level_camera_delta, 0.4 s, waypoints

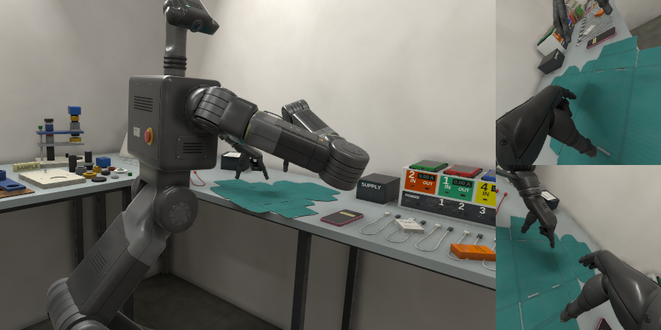R 152 245 1302, -5 99 14, 26 -12 96, 96, tips 15 -12 123, 21 106 124, 4 106 125, -13 107 122, -28 104 102. L 34 335 1471, 8 100 -2, -97 8 22, 72, tips 15 12 123, 15 -105 124, 6 -44 74, -10 -40 66, -21 -39 60. Base. Camera 395, 1 19 98, 100 -5 0

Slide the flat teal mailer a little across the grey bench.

R490513497496499495500 L500500500500500500499t500500500i500500500m500500500r500500500l500500500 B500500500
